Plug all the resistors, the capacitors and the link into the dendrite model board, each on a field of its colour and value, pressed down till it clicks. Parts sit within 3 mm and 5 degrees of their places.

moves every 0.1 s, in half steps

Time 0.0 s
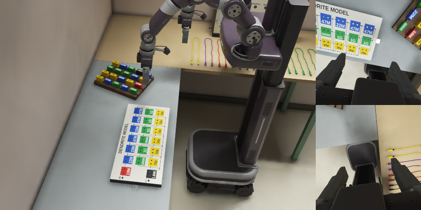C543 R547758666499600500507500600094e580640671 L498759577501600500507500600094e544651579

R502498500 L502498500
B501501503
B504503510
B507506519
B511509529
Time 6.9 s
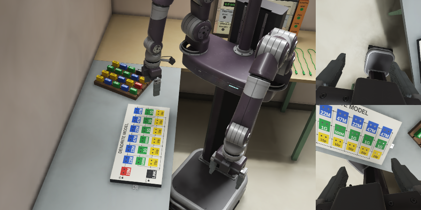C543 R502761559500600500461500592094e517638570 L568759434500600501420500561094e592651475

R436510588500538500500
R449508599502538502500
R461508606502538502500
R474506609502538502500
R482504612502538502500
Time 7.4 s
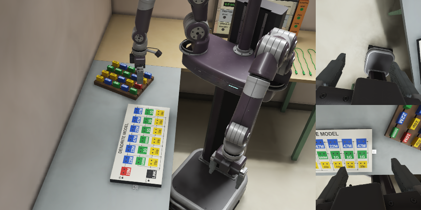C543 R488764587500600499498501600094e508641587 L568759434500600501420500561094e592651475

R492504613502538500500
R498502613502538500500
R504502612504538500500
R508502610504536500500
R511500599502534500500
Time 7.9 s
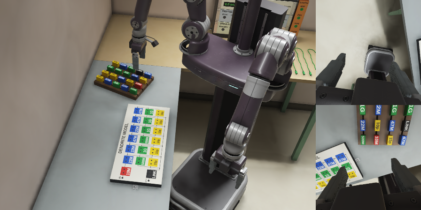C543 R487765616500600499532501595094e508643606 L568759434501600501420500561094e592651475

R514500585502530500500
R512500563502520500500
R508498543502514500500
R506498522
hold
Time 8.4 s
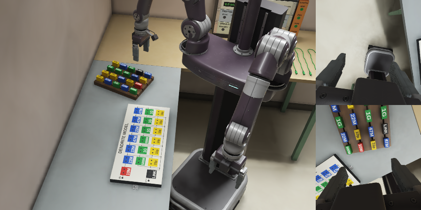C543 R489766631500600499548501588094e511645615 L568759435501600501420500561094e592651475

hold
R502498502
R502500500502500500460
R497510490500500500460
R490524477500500500460
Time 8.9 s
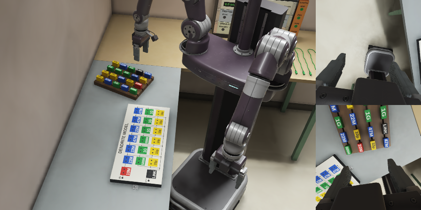C543 R489767630501600500548500588064e510645614 L568759435501600501420500561094e592651475

R482542461500500500473
R479556450
R479570446
R479576448500498502500
R482582453
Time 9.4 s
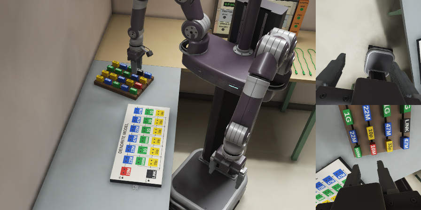C543 R483783618501600500547500588037e497659610 L568759434501600501420500561094e592651475

R485582463
R492578475e480576484 Le500500500
R497566486e499568486 Le500498500
R499546492e503550492 Le500498500
R502528496e502530496 Le500498498
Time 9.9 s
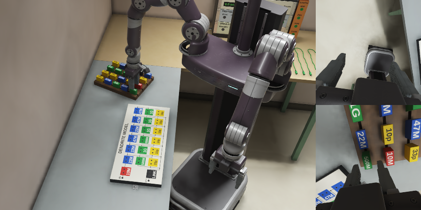C543 R480802611501600500547500588037e492677607 L568759435501600501420500561094e592651475

R502514500
hold
hold
hold
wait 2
R502496500
